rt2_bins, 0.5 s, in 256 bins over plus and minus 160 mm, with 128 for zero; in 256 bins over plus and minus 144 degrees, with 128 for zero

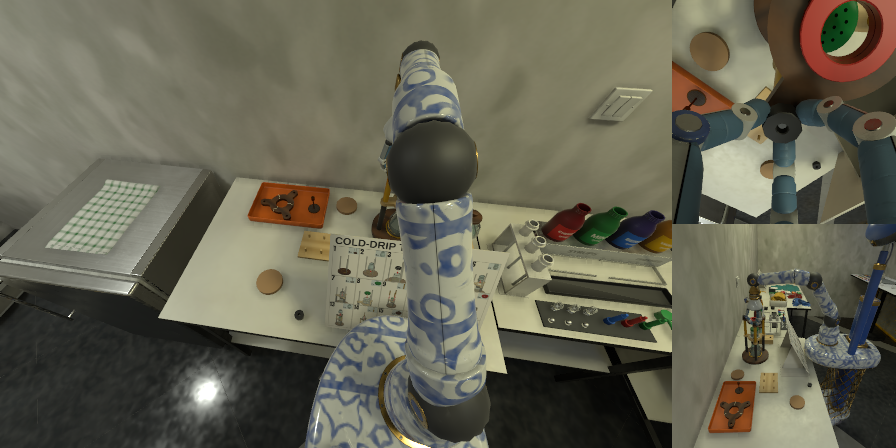R 572 80 318, 0 1 -100, -98 -21 0, 22, tips 0 -20 146, 16 9 146, -16 9 146. Base. Head 8 53. Camera 13 161 774, 59 8 -80, 14 -99 0

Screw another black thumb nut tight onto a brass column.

0 128 129 128 128 128 160 205 128 118 130 137 133 131 120 136 132 128 128 128 128 128
